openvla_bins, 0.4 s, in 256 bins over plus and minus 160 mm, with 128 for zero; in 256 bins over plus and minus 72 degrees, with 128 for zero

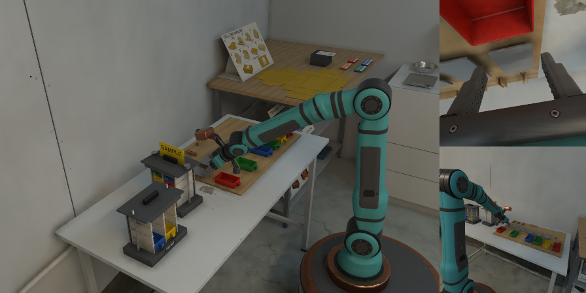R -43 98 1872, -54 49 68, -54 42 -73, 68. Base. Camera 1045, -2 -88 -48

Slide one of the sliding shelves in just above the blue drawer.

127 130 129 128 128 128 157 128 128 128
